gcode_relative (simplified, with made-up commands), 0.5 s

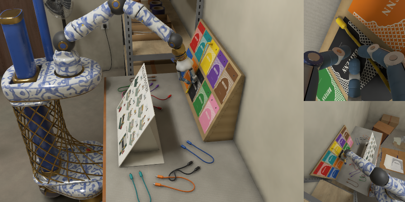R 703 -137 121, 37 0 -93, 93 0 37, 13, tips 0 -15 147, 12 7 147, -12 7 147. Base. Camera 328 -1496 963, 10 81 -57, 99 -12 -1

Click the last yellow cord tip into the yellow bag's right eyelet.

G91 G1 X-10.9 Y-0.4 Z-37.7 A0.0 B0.0 C0.0 S12.8
